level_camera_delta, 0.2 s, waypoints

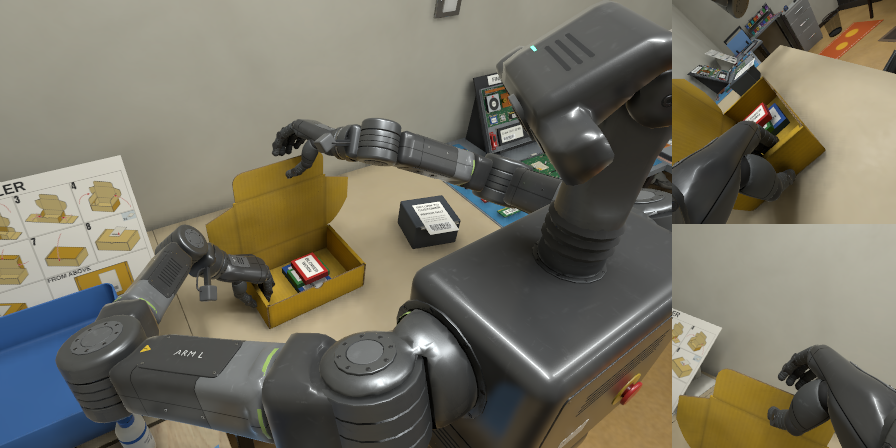R -90 494 774, -58 80 14, -47 -47 75, 38, tips 15 20 125, 21 73 125, 4 73 125, -13 74 122, -28 77 109. L -150 758 634, 8 100 4, -90 9 -42, 3, tips 16 -38 123, 21 -57 125, 3 -56 126, -11 -54 121, -27 -54 109. Base. Camera 1566, 2 65 76, 100 -2 0

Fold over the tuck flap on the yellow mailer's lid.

R489515503500500500488t500507499i500495500m500497500r500495500l500495500 L500500500500500500497t502469485i498524488m500506498r500505498l500500500 B500500500
